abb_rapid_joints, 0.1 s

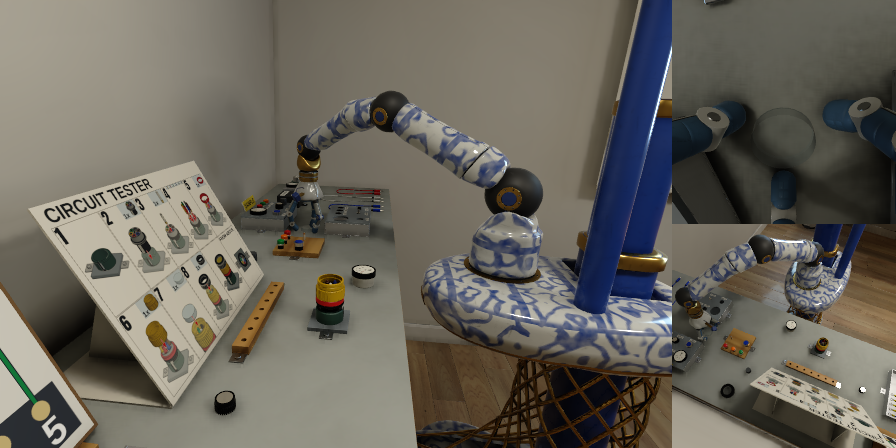R joints 22 56 -17 62 16 63 1, 579 -307 15, 1 0 -100, 77 -64 1, 56, tips 0 -36 146, 31 18 147, -31 18 146. Torso joints 509. Base. Camera 301 856 390, 15 -94 -29, -99 -17 3
MoveAbsJ [22.3,56.1,-16.9,62.3,16.1,63.3,0.5], vmax, fine, tool0;
g_MoveTo 55.7;
Set_thumb [0.0,-35.5,146.3];
Set_index [31.4,17.9,146.8];
Set_middle [-31.2,17.7,146.4];
Set_torso [509.3];
Set_base [0.0,0.0,0.0];

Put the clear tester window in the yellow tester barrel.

MoveAbsJ [22.4,56.2,-16.8,62.6,16.2,63.0,0.4], vmax, fine, tool0;
g_MoveTo 55.9;
Set_thumb [0.0,-35.3,146.4];
Set_index [31.0,17.7,146.6];
Set_middle [-31.4,18.0,146.4];
